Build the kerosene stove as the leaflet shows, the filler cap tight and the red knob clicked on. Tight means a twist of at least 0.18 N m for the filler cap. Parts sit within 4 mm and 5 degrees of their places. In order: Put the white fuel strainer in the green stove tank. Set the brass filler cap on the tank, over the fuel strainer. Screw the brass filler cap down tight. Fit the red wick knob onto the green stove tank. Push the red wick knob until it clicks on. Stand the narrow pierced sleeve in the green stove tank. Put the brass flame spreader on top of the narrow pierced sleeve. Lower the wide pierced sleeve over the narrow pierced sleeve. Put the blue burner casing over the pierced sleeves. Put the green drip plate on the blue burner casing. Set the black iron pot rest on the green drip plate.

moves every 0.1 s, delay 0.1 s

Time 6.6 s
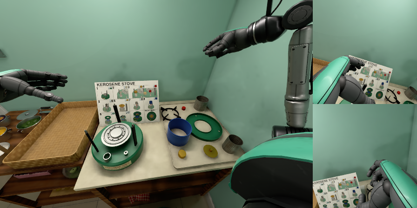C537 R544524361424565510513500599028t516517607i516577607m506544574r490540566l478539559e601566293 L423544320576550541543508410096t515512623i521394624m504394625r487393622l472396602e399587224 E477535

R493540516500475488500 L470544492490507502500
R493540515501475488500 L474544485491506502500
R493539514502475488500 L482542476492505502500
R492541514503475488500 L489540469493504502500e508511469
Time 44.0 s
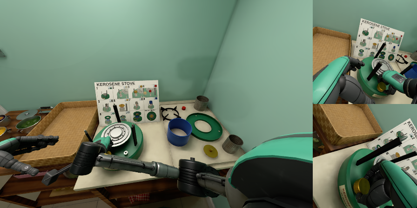C537 R445618308514599509449500586021t516522624i514572625m507545563r490542556l478541551e531599282 L411584292579559518530489405096t515512623i521394624m504394625r487393622l472396602e408596193 E477535

R500498499
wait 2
R500498499500496500500t501516496i503483496
R500498499500489500500t500506499i501494499
R501499499500471500500t500499500i500501500
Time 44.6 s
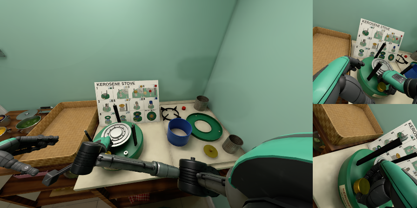C537 R445618308514599510443500582022t515522624i515573625m507545563r490543556l478541551e533599283 L411584292579559518530489405096t515512623i521394624m504394625r487393622l472396602e408596193 E477535

R501499499500453501500t500499500e538493524
R503499499500443501500t500499500i500502500
R504499500500441501500t500498500i500502500
R503500501500441501500t500497500i500503500
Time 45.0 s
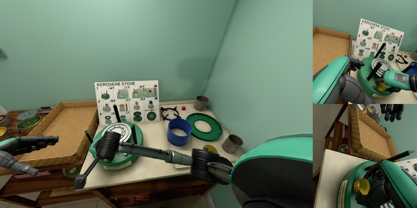C537 R445617308504598517403500523026t516519624i514576625m507545563r490543556l478541551e548595294 L411584292578559518530489405096t515512623i521394624m504394625r487393622l472396602e408596193 E477535

R503500501499441501500t500498500
R503500502499441500500t499498500i500501500m500499504r500498503l500499503
R502500502499445501500m500498507r500498506
R501499502499464501500m500498508r500498506l501497504
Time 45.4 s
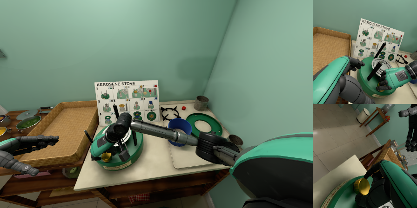C537 R446617308490598515416500445028t515517624i514577625m507544567r490541559l478541553e550585305 L411584292579559518530489405096t515512623i521394624m504394625r487393622l472396602e408596193 E477535

R501499500499485501500i501500500m500500506r500500502l501499505
R501500500m500500504r500500502
Rr500500502
Rt500503500i500497500m500500502r500500504l500500502
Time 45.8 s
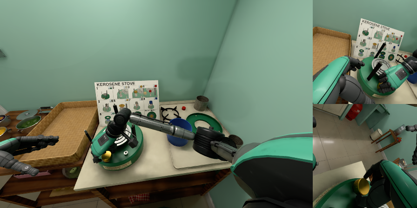C537 R446617308487598513425499434028t515517624i515577625m507543573r490540563l479539558e549584306 L411584292579559518530489405096t515512623i521394624m504394625r487393622l472396602e408596193 E477535

R500500500500502499500t500505500i500495500
R500500500500503499500t500505500
R500500499500504500500t500505500i500501500
R500500499500504500500t500503499i500497499
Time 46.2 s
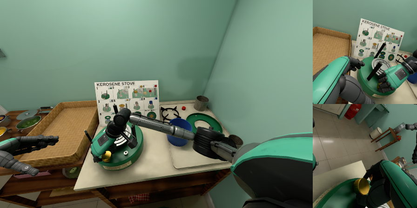C537 R446617308489598513423500437023t515520625i515574625m507543574r490540566l479539559e549584306 L411584292579559518530489405096t515512623i521394624m504394625r487393622l472396602e408596193 E477535

R500500500500504500500t501511498i501488498m500500498r500500498l500500498
R500500500500508500500t502519496i502481496m500500497r500500497
R499500499500526500500t502522495i502479495m500500497l501500497
R498500499500545499500i502479495m500500497r500500497e509516484
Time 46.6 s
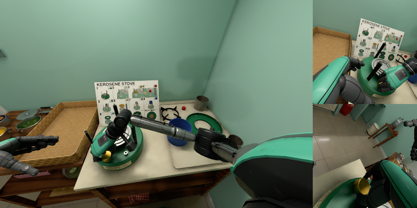C537 R446617308491598515412500452021t515522624i515572625m507543572r490540563l479539557e551586304 L411584292579559518530489405096t515512623i521394624m504394625r487393622l472396602e408596193 E477535

R498500499500556500500t502522494m500500497r500500497l501501498
R497500500500559500500i503479495m500500497l501501498
R497500500500559500500m500500497r500500497l500500498
R497500500500559500500m500500497l500500498
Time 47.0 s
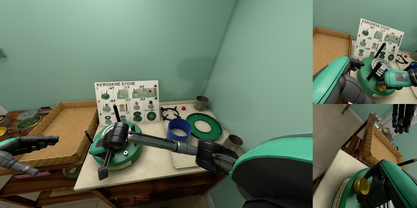C537 R445618308504599516404500529021t514522624i515572625m507543568r490540560l479540555e547594295 L411584292578559518530489405096t515512623i521394624m504394625r487393622l472396602e408596193 E477535

R497500501500559499500
R498500501500556499500m500500497r500501498l500501498
R499500500501537499500
R499500499
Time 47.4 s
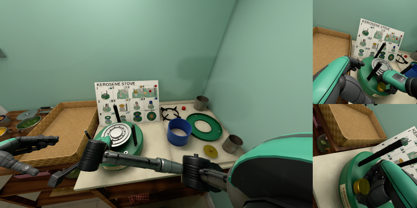C537 R445618308513599509447499585021t514522624i515572625m507544564r490541558l479541552e533599284 L411584292579559518530489405096t515512623i521394624m504394625r487393622l472396602e408596193 E477535

Rm500501498r500501498l500501499
hold
Rt503516496i502484496m500501499r500501499
R500500499500496499500t501506499i501494499m500500501r500500501
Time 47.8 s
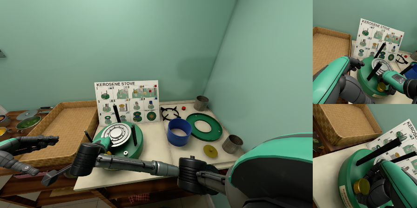C537 R445618308514599509449499586021t514522624i515572625m507544563r490542556l478542551e532599284 L411584292578559518530489405096t515512623i521394624m504394625r487393622l472396602e408596193 E477535

R500500499499489499500t500499500i500501500m500499501r500499501l500499501
R501500500499471500500t500499500i500501500m500499501
R502500500500453501500t499498500i500501500
R504499500501443501500t499498500i500502500e543487529
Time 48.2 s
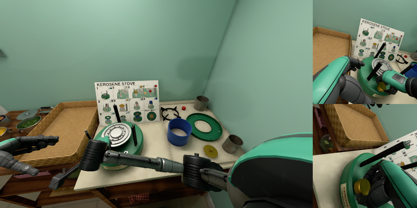C537 R445618308512599512427500568024t514520624i515574625m507544564r490541557l478541552e536598286 L411584292579559518530489405096t515512623i521394624m504394625r487393622l472396602e408596193 E477535

R504499500500441501500t499497500i500503500
R503499501500440501500t500498500
R503500501499440501500t501498500i500501500m500500504r500500502l501500502
R503499502499441501500m500500506r500499506l500500503
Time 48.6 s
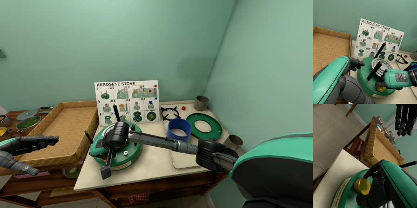C537 R445618308499598518400500492028t513517624i515577625m507544564r490541557l478541552e550592298 L411584292578559518530489405096t515512623i521394624m504394625r487393622l472396602e408596193 E477535

R502498502499445501500t501500500m500500506l500499503
R501498502499464502500t501500500m500500506r500500503
R500499500499484501500r500500502l500500502
Rm499500503r500500502
